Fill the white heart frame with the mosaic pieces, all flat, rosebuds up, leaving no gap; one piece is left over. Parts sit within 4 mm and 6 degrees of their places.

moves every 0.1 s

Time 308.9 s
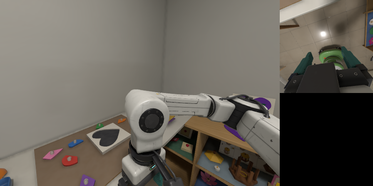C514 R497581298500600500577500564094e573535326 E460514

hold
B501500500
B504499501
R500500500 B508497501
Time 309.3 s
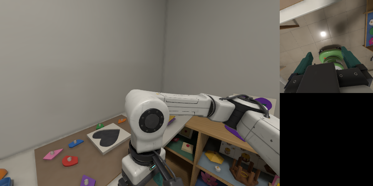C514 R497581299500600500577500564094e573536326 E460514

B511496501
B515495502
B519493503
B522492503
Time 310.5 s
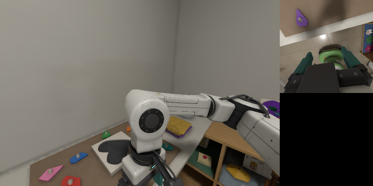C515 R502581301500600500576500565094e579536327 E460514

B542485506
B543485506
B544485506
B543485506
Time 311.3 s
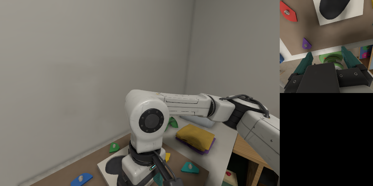C515 R501581300500600500576500565094e579536327 E460514

B537487505
B535488505
B532489505
B529490504
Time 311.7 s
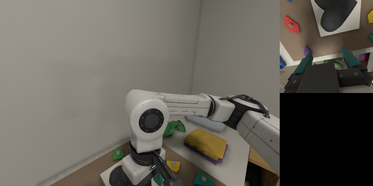C514 R502580300500600500577500564094e579535327 E460514

B527491504
B524492504
B520493503
B516494502
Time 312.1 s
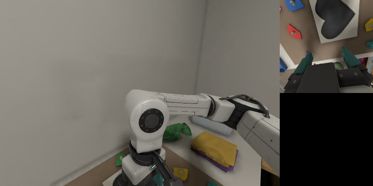C515 R500581299500600500577500564094e576536327 E460514

B512495502
B509497501
hold
hold
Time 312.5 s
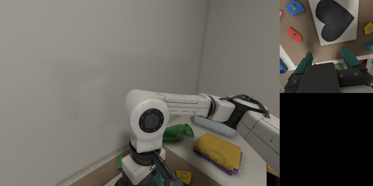C515 R502580303500600500578500563094e579535330 E460514

hold
hold
hold
R503497511e509492497
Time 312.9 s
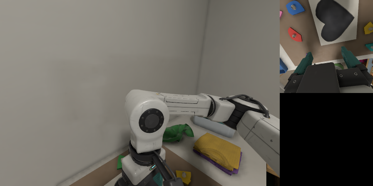C515 R502580303500600500577500563094e578535330 E460514

R506495523e516482493
R508493533e519485492
R508493535
R507493531
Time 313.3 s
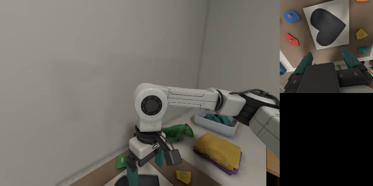C515 R505578316500600499578500563094e585530327 E460514

R506495523501499500500
R503497513
hold
hold
hold
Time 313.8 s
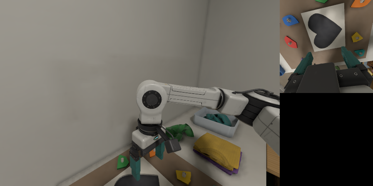C515 R506577321500600500577500564094e587530326 E460514

E500508
E500531
E500564
E500597
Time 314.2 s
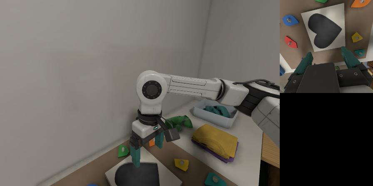C518 R506575321500600500577500564094e587529327 E460521

E500618
E500624
E500613
E500586
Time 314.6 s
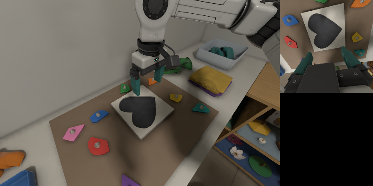C547 R507565314500600500576500565094e588519320 E460550

hold
hold
hold
hold
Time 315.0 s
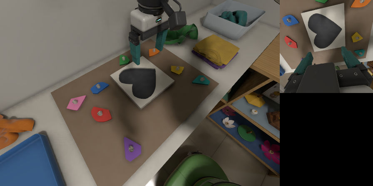C560 R509560323500600500576500565094e590513330 E460560

hold
hold
hold
R488503496500505500460
R474506492500511500460
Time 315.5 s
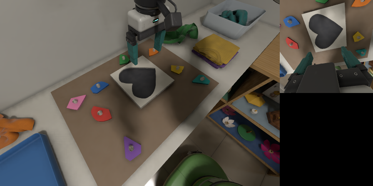C560 R505560322500600500579500561094e588513330 E460560

R460509488500518500460
R453511486500524500460
R449512484500528500460
R449513483500531500460
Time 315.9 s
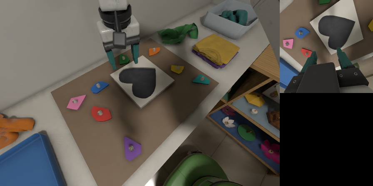C560 R486565316501600500595499530061e569512335 E460560

R448514483500533501467
R448515484500534501500
R449516484500535501500
R450517484501536501500
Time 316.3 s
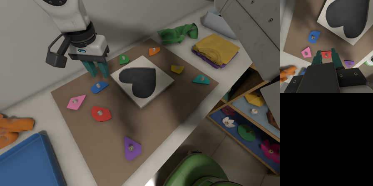C560 R465572309501600500598499481032e546513335 E460560

R450518484501535501500
R450519485500534501500
R451522485500533501500
R453525486500531501500
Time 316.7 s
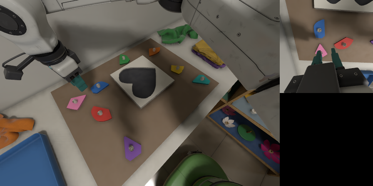C560 R444580303501600500578500438032e525516330 E460560

R458528487500526501500
R465531489500521501500
R477529493501514501500
R488524497500508500500
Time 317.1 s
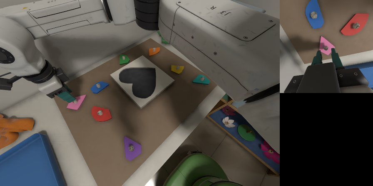C560 R432592299500600500559500419032e510523324 E460560

R496513500
R499505500500501501500
hold
hold
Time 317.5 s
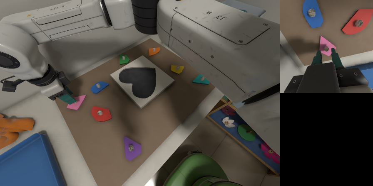C560 R431595299500600500558500418032e509525323 E460560

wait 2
R500507499
R500515498
R500518498
R500516499500500500468
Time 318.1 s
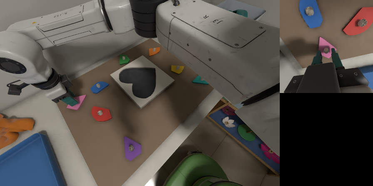C560 R431599298500600500558500418032e509528323 E460560

R500511500
R500506500
R500502500
hold
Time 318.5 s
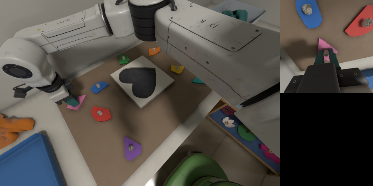C560 R431603298500600500558500418018e509529323 E460560

hold
hold
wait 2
R502487501
R505473503500498500500
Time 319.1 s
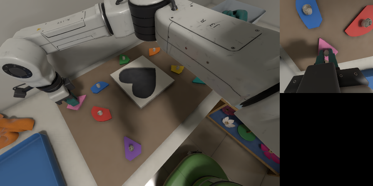C560 R431601299500600500558500418016e509529323 E460560

R519467510500490500500
R533472516500481499500
R544483523500475499500
R549493525500472499500
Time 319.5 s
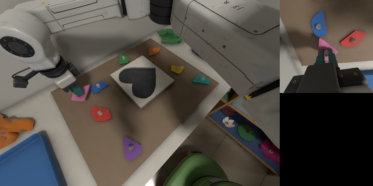C560 R443590305500600501575500434016e521522329 E460560

R551498526500469500500e554500518
R551499526500466500500e553502514
R551500526499465499500
R551499526499464499500
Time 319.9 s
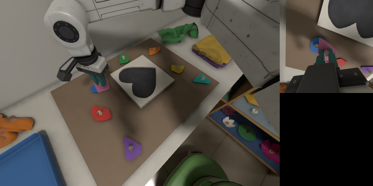C560 R464594318499600500597501475016e544526338 E460560

R551499526500464499500
R551500526500464499500
R551500526500465499500
R551500526500466499500
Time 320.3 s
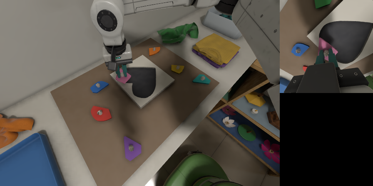C560 R485594329500600500597500526016e566525339 E460560

R550500526500468500500
R550501526500470500500
R548503524500474499500
R543507522500479499500
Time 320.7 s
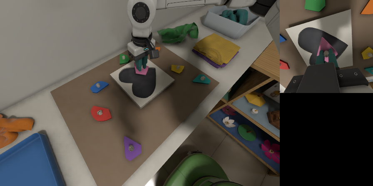C560 R505595340500600500577500563016e587525334 E460560

R529514515500488499500
R516517508
R506512503500499500500
R502504501
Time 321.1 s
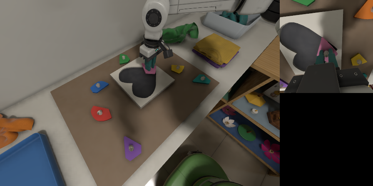C560 R514600344500600500570500571016e594528331 E460560

hold
hold
R500501500500493500500
R500502499500486500500
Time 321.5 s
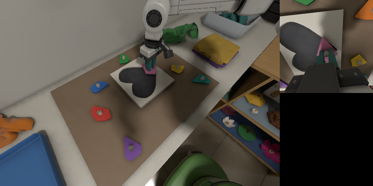C560 R514601344500600500567500574016e594528331 E460560

R500503499500487500500
R500504499500492500500
R500505500
R500506500
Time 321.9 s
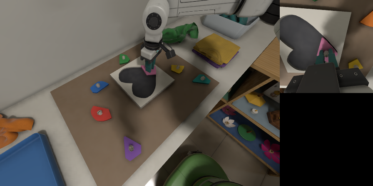C560 R514603344500600500557500582016e594529332 E460560

R500506500
R500505500
R500503500
hold
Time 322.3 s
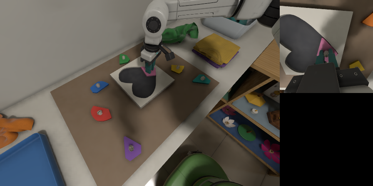C560 R514605344500600500557500582016e594530332 E460560

hold
hold
R500499500500500500516
hold
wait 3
